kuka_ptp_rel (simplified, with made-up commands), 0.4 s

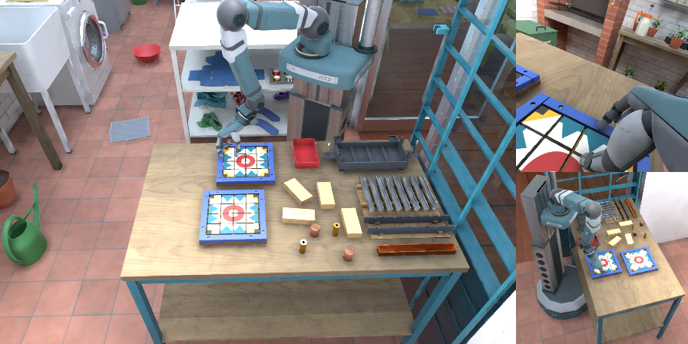R joints 28 67 132 -63 37, 419 -157 48, 35 22 -91, 54 -84 0, 27, tips 15 17 124, 15 73 126, 6 44 65. Torso joints 818. Base. Camera 1339 546 1067, -61 -37 -70, -52 85 0

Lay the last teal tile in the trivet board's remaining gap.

PTP_REL {A1 7.67, A2 -12.00, A3 3.92, A4 10.72, A5 -13.38}
GRIP(31.7)
SET_thumb({thumb_x -0.1, thumb_y 1.1, thumb_z 0.0})
SET_index({index_x 0.0, index_y 2.3, index_z 0.1})
SET_middle({middle_x 0.0, middle_y -0.2, middle_z 7.2})
